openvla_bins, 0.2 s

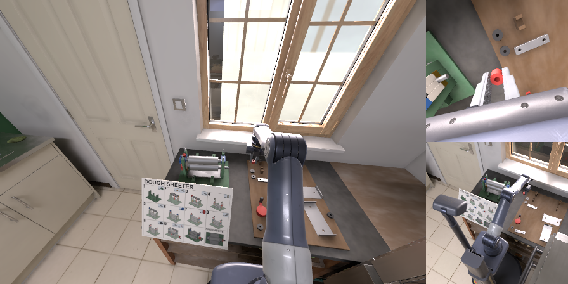R 249 115 873, 0 79 61, 97 15 -19, 21. Base. Camera 798, 0 -79 -61

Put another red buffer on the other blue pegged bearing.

88 109 130 128 119 121 24 128 128 128
